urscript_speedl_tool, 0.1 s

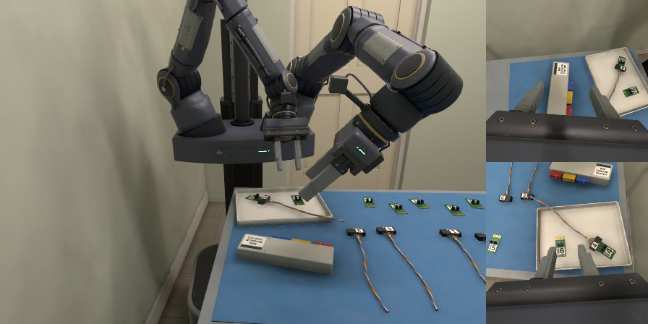R 107 289 745, 3 79 -61, -100 0 -5, 35. L 110 224 498, -64 74 20, 30 0 95, 75. Camera 374, -1 35 94, 100 3 0

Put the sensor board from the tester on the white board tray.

speedl(in_tool([0.054, 0.051, -0.060, 0.00, 0.00, 0.00]), a=5) # right
rq_move(81) # right
speedl(in_tool([0.004, 0.000, 0.002, 0.00, 0.00, 0.00]), a=5) # left
rq_move(81) # left
